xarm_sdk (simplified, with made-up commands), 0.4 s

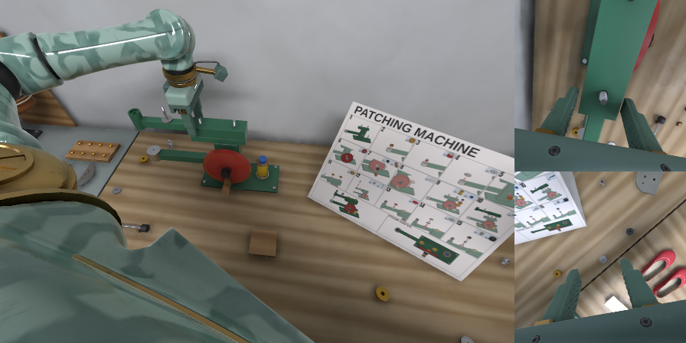R 428 -336 323, 20 1 -98, 0 -100 -1, 49. L 390 447 218, 1 1 -100, -87 -50 -1, 53. Base. Head 36 52. Camera 115 45 601, 50 36 -79, 59 -81 0
right.set_servo_cartesian([428.1, -336.3, 323.3, -179.3, -11.8, -0.3])
right.set_gripper_position(376)
left.set_servo_cartesian([390.1, 446.6, 218.2, -179.2, -0.1, -60.2])
left.set_gripper_position(409)
base.move(0.0, 0.0, 0.0)
head.move(36.1, 52.1)

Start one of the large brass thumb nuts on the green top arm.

right.set_servo_cartesian([428.3, -336.5, 323.3, -179.3, -11.8, -0.3])
left.set_servo_cartesian([391.0, 446.3, 224.5, -179.2, -0.1, -60.3])
base.move(0.2, 0.0, 0.0)
